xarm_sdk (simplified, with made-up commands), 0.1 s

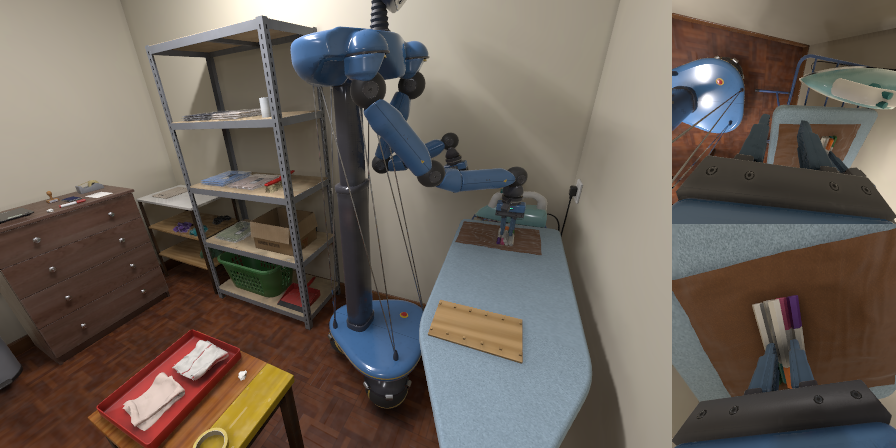R 521 83 908, 0 0 -100, -100 -2 0, 19. L 306 255 1012, 27 0 -96, 96 0 27, 40. Base. Camera 535 -1164 1476, -50 76 -41, 85 52 -8
right.set_servo_cartesian([520.7, 82.6, 908.1, -179.9, -0.1, -88.8])
right.set_gripper_position(173)
left.set_servo_cartesian([306.3, 254.6, 1012.4, 164.0, 0.0, 90.1])
left.set_gripper_position(363)
base.move(0.0, 0.0, 0.0)

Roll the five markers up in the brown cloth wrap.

right.set_servo_cartesian([520.7, 82.7, 911.9, -179.9, -0.1, -88.8])
right.set_gripper_position(255)
left.set_servo_cartesian([307.3, 249.8, 1011.8, 164.6, -0.1, 90.4])
